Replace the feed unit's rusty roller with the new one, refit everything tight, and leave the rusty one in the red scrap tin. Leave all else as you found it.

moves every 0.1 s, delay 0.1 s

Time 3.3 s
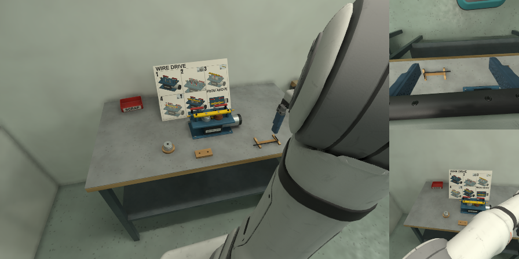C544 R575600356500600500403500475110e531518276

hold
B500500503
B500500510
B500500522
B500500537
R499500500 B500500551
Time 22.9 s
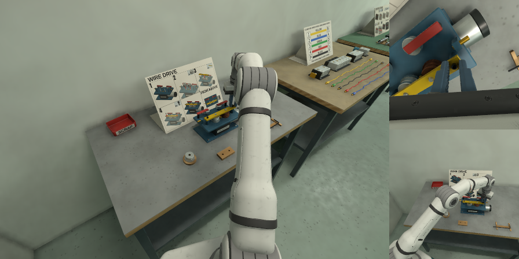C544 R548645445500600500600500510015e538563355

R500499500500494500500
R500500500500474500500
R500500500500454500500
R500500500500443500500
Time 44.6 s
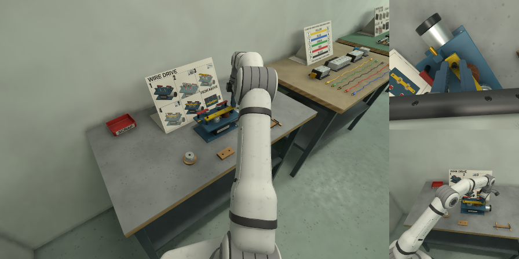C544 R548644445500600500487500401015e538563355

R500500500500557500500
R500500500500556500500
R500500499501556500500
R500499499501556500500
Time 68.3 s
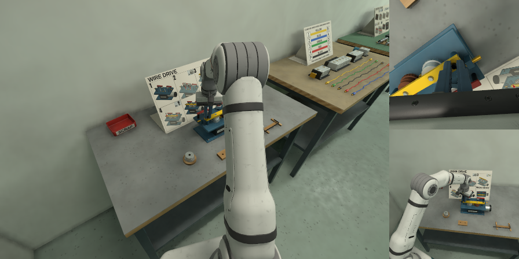C544 R514645421500600500405500468008e523543338

R500500501500439500500
R500500501500439500500
R500500501500439499500
R500500501501439500500
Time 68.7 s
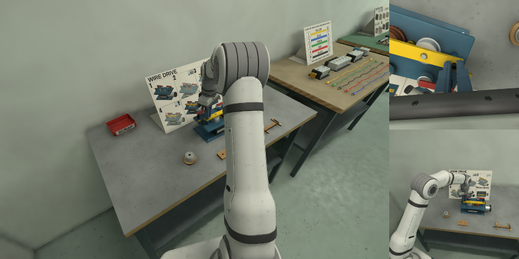C544 R514645421500600499466499406008e522544338

R500500501501439500500
R499500500500439500500
R500500500500439499500
R500500500501439500500
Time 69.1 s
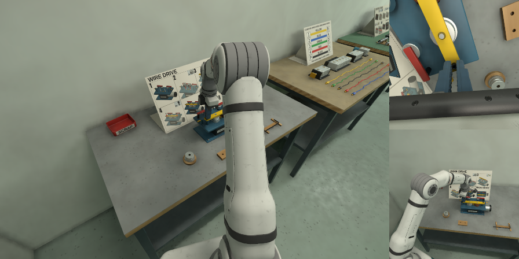C544 R514645421500600500553500415008e522544338

R500500500500439500500
R500500500500443500500
R500500500500464500500
R500500500500491500514
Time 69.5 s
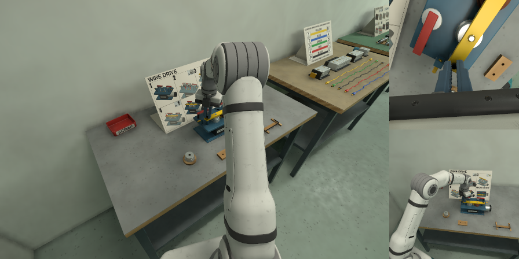C544 R514645421500600500598500482008e523544338

R500500500500523500508
R500500500500548500500
R500501500500559500500
R500500500500560500500
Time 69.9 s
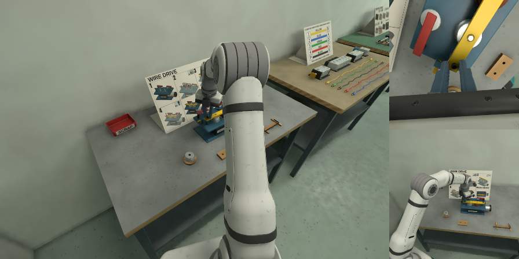C544 R514645421500600500576500435016e523544338

R500500500500561500500
R500499500500561500500
R500500500500561500500
R500499500500561500500
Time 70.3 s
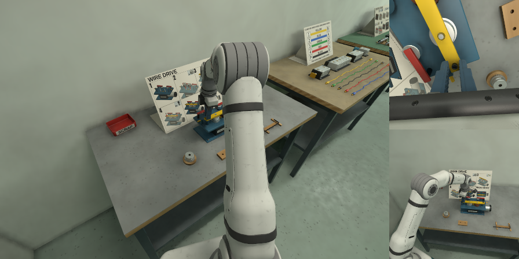C544 R514645421500600500508500400016e522544338

R500500500500561500500
R500500499500561500500
R500500499500561500500
R500499500501561501500
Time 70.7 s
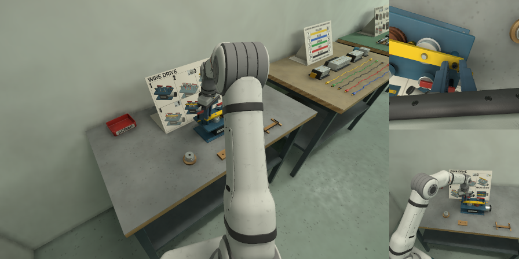C544 R514645421500600500427500432016e522544338

R500500500501561501500
R500500500500561500500
R500500500499561500500
R500500500500561501500
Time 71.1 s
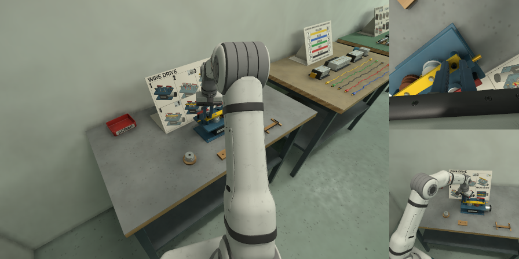C544 R514645422500600500401500515016e522544338

R500499500500561501500
R500499499500561500500
R500500500500561500500
R500500500500561500500
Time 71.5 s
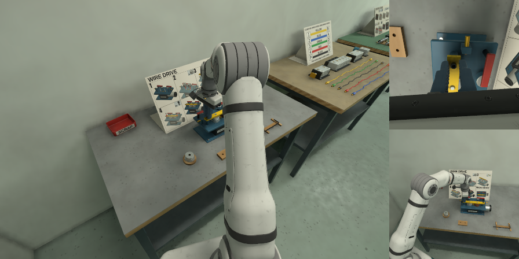C544 R514645421500600500450500587016e522544338

R500500500500561500500
R500500500500561500500
R500500500501561500500
R500499500501561500500
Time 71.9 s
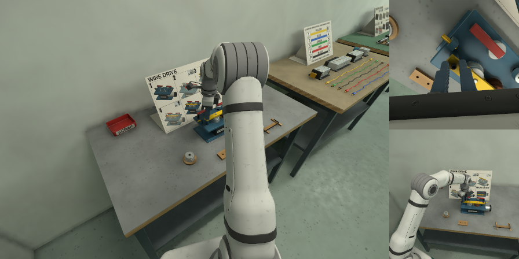C544 R514645421500600500547500588016e522544338

R500499499500561501500
R500500500500557501500
R500500500500536500500
hold
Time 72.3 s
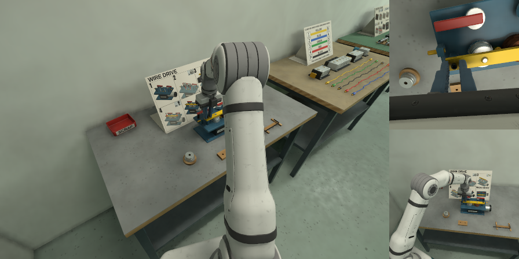C544 R514645421500600500594500535016e522544338

R500500500500502500500
hold
R500500500500500500484
R500499499500499500500
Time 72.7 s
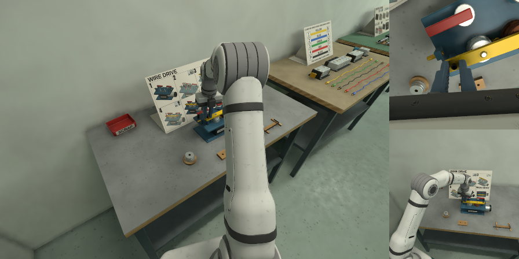C544 R514645422500600500595500530016e522544338

R500499499500494500500
R500499499500474500500
R500499499500453500500
R500499499500443500500
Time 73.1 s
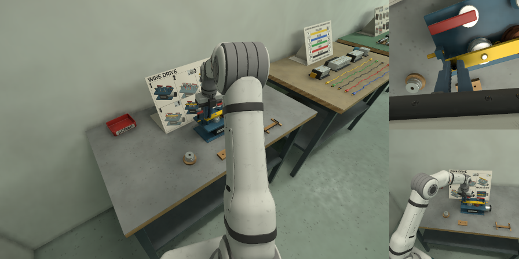C544 R514645421500600500578500562009e523544338

R501499500500440500500
R501499500500439499500
R501499500500439499500
R501499500500439500500
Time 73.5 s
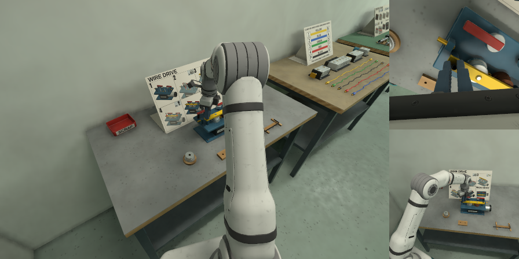C544 R514645421500600500512500599009e522544338

R501499500500439500500
R501499501500439500500
R501499501501439500500
R501499501501439499500
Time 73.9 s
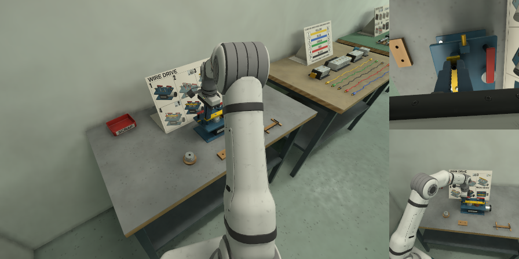C544 R514645421500600499430500571009e523543338

R501499501501439499500
R500499501500439500500
R500499502500439500500
R500499502501439499500
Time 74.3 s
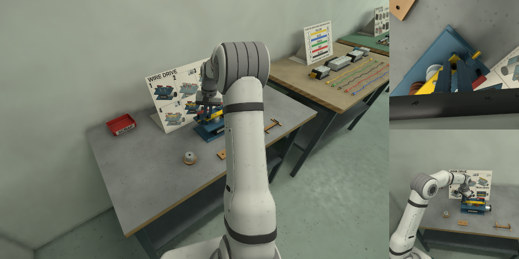C544 R514645421500600499401500490009e522544338

R500499502501439500500
R499499501501439500500
R499499501501439500500
R499499501500439500500
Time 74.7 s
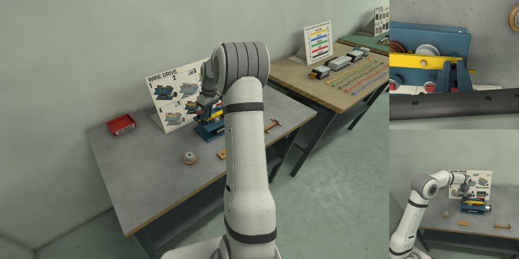C544 R514645421500600500446500416009e522543338

R499499501500439500500
R499499501501439500500
R499499500501439500500
R499499500500439500500
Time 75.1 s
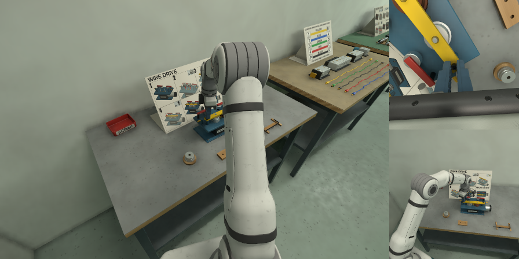C544 R515645421500600500533500405009e522544338

R499499500500439500500
R499499500500439500500
R499499500500443500500
R499499499500464500500
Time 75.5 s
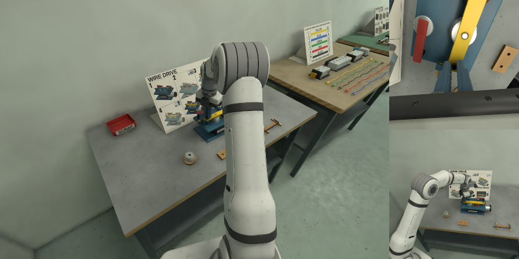C544 R514645421500600500594500466009e522544338

R500499499500491500515
R500499499500523500507
R500500499500548500500
R500500500500559500500
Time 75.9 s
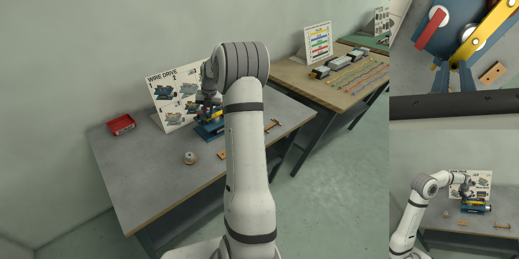C544 R514645421500600500589500453016e522543338

R500500500500561500500
R500500500500561500500
R500500500500561500500
R500500500500561500500
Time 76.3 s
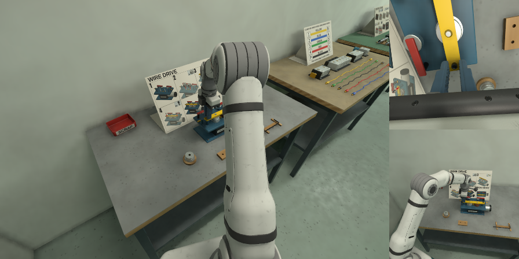C544 R514645421500600500519500402016e522544338

R500500500500561500500
R500500500500561500500
R500499500500561501500
R500499500500561501500
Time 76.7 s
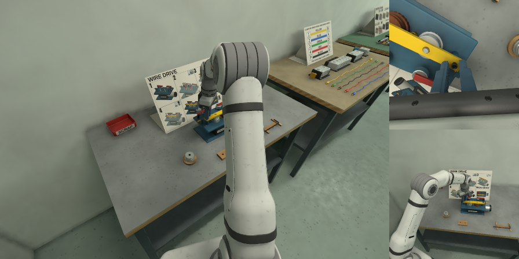C544 R514645421500600500444500417016e522544338

R501500499500561500500
R500500500500561500500
R500500500500561500500
R500499500500561500500
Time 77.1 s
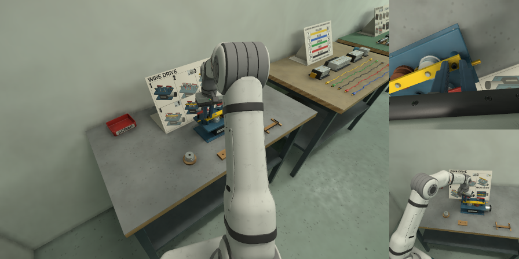C544 R514645421500600500400500493016e523544338

R500500500500561500500
R500500500500561500500
R500500499500561501500
R500500499501561501500
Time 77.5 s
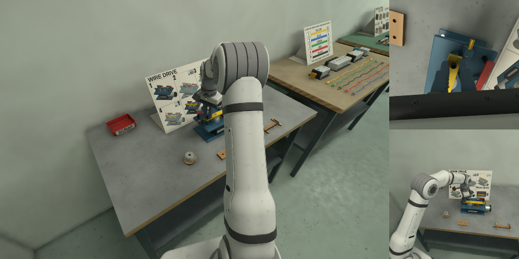C544 R514645421500600500432500574016e523544338

R500499500501561500500
R500499500500561500500
R500500500500561500500
R500500500500561501500
